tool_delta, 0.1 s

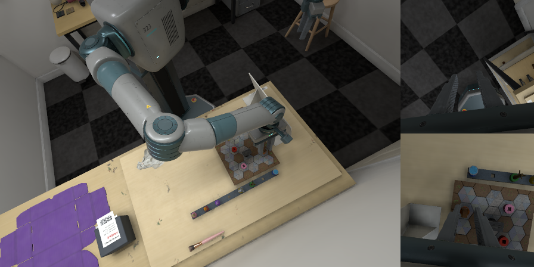R 171 786 239, 9 98 -20, -91 0 -41, 31. L 417 724 825, 0 100 -1, 1 -1 -100, 42. Base. Camera 1700, -13 91 38, 99 14 0

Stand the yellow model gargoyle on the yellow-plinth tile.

R525535486500500499505 L500500500 B500500500
